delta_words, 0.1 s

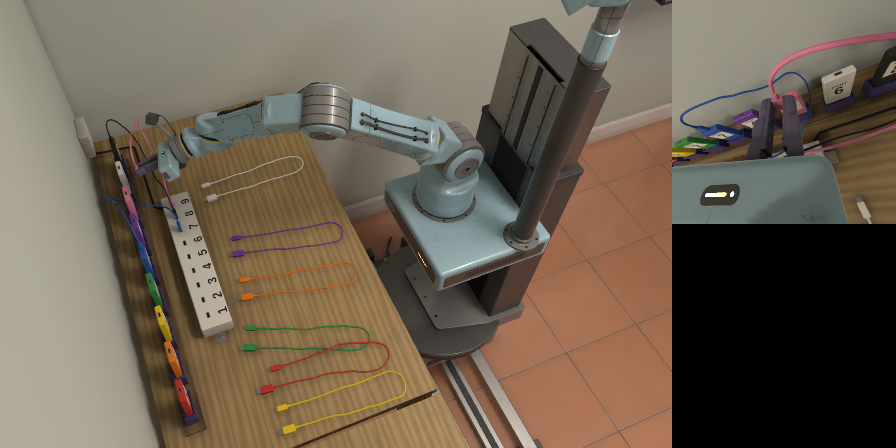R -449 1127 999, -90 33 -28, -23 19 96, 11. Base. Camera 1303, 0 80 60, 100 0 0

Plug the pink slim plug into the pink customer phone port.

R left 24 down 12 near 17 tipaway 8 ccw 7 tipleft 2 close 11 B500500500
